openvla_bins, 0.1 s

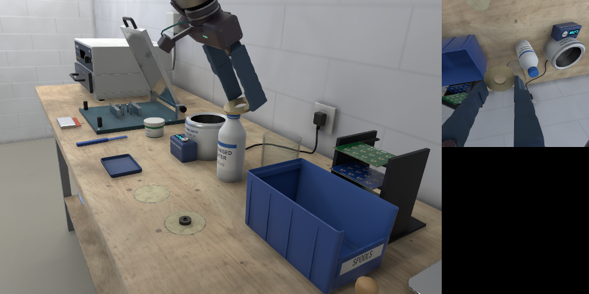R 33 -117 759, 34 71 62, -55 -38 74, 70. Camera 416, 4 -93 -37

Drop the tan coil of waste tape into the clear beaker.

141 125 142 129 128 123 132
